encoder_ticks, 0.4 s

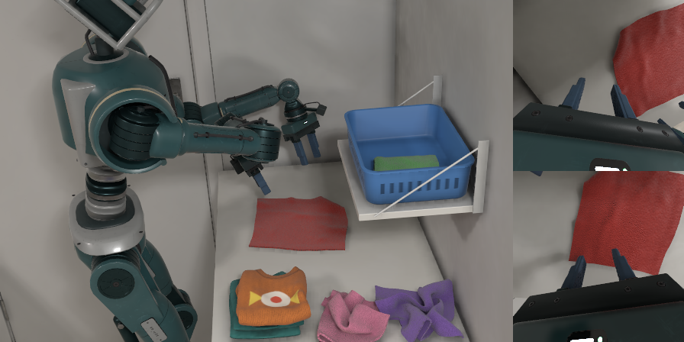R joints 69 -10 -106 81 50 -83 99, 393 120 853, 37 -7 -93, 1 -100 8, 48. L joints 35 17 -19 76 38 -91 -42, 561 192 873, 18 -28 -94, -84 -54 0, 48. Torso joints 465. Base. Camera -25 -1564 1845, 20 85 -48, 96 -27 -8
2834,1930,840,2966,2613,1109,3174,48,2447,2237,1835,2913,2484,1010,1571,48,465,0,0,2048

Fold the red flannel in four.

2894,2056,814,3092,2670,1163,2990,48,2460,2241,1801,2894,2505,992,1481,48,465,0,0,2048
